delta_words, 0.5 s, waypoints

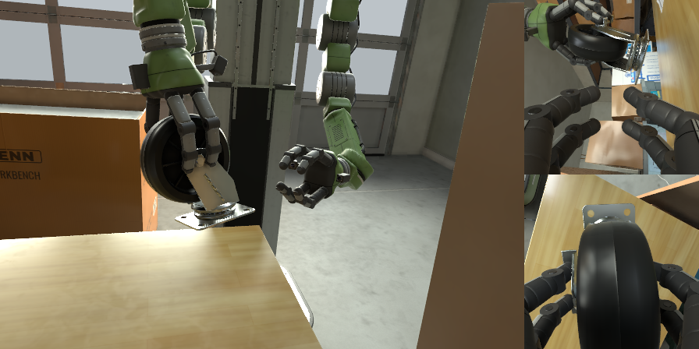R -92 190 525, 23 96 -15, 59 -26 -76, 60, tips 18 -41 146, 18 36 146, -18 36 146, -18 -46 147. L 74 248 625, -61 -18 -77, -5 98 -18, 21, tips 18 19 147, 18 -19 147, -18 -19 147, -18 19 147. Camera 1183, 3 37 93, 100 -8 0

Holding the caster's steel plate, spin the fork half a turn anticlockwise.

R left 2 up 18 away 35 tipnear 3 ccw 6 tipright 2 close 15t500532491i500456482m500455482r500549486 L left 41 down 15 away 13 tipnear 15 cw 9 tipright 2 open 1t500500500r500500500
